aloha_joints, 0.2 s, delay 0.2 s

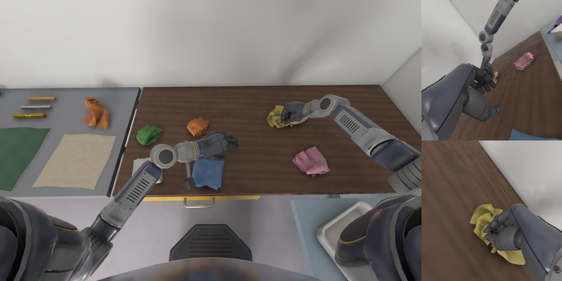R joints 56 67 -94 58 90 -40 -29, 605 -350 841, 0 0 -100, 92 40 0, 0, tips 16 46 123, 22 58 127, 5 44 122, -13 47 122, -28 49 109. L joints 70 19 -102 104 67 -43 -51, 397 -65 921, 21 -52 -83, -31 77 -56, 36, tips 15 -22 124, 21 -72 125, 4 -72 125, -12 -73 122, -28 -74 109. Torso joints 622. Base. Head 0 57. Camera 103 -1 1470, 54 0 -84, 0 -100 0
[1.229, 0.323, -1.776, 1.823, 1.163, -0.755, -0.885, 0.37, 0.015, -0.022, 0.124, 0.021, -0.072, 0.125, 0.004, -0.072, 0.125, -0.012, -0.073, 0.122, -0.028, -0.074, 0.109, 0.983, 1.163, -1.647, 1.004, 1.564, -0.696, -0.506, 0.00, 0.016, 0.046, 0.123, 0.022, 0.058, 0.127, 0.005, 0.044, 0.122, -0.013, 0.047, 0.122, -0.028, 0.049, 0.109, 0.622, 0.000, 0.000, 0.000, -0.001, 1.001]

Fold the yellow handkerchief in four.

[1.230, 0.323, -1.777, 1.822, 1.163, -0.755, -0.885, 0.37, 0.015, -0.022, 0.124, 0.021, -0.072, 0.125, 0.004, -0.072, 0.125, -0.012, -0.073, 0.122, -0.028, -0.075, 0.109, 0.989, 1.168, -1.650, 1.020, 1.558, -0.699, -0.491, 0.00, 0.021, 0.081, 0.101, 0.019, 0.032, 0.115, 0.005, 0.040, 0.120, -0.013, 0.047, 0.122, -0.028, 0.049, 0.109, 0.622, 0.000, 0.000, 0.000, -0.001, 1.001]
